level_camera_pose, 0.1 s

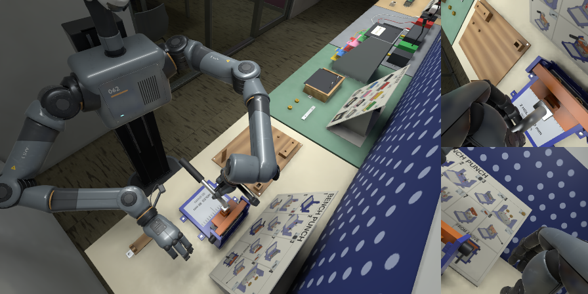R -90 742 154, 38 87 -33, 65 -50 -57, 34, tips 17 21 124, 26 72 125, 6 72 124, -13 40 67. L 17 694 314, -57 79 -21, -43 -51 -74, 10, tips 16 -33 123, 25 -59 124, 6 -59 125, -13 -42 57. Base. Camera 874, 3 80 59, 100 -4 0
R478686288538587467565450443034t500500500i500500500m500500500r500500500 L504674329443579479457449426010t500500500i500500500m500500500r500500500 B500500500

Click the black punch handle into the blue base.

R478685289538587467565450443034t500501500 L504675329442579478457448426000t505471488i499516494m500516491r500501500
